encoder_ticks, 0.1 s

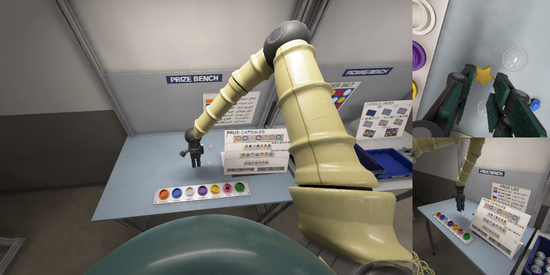R joints 117 12 34 114 102 36 -10, 620 -31 111, 0 0 -100, 100 2 0, 27. Torso joints 836. Base. Camera 130 -13 826, 69 -12 -71, -17 -99 0
3377,2184,2430,3341,3212,2456,1938,27,836,0,0,2048

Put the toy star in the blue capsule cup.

3387,2118,2437,3388,3169,2425,2085,24,836,0,0,2048
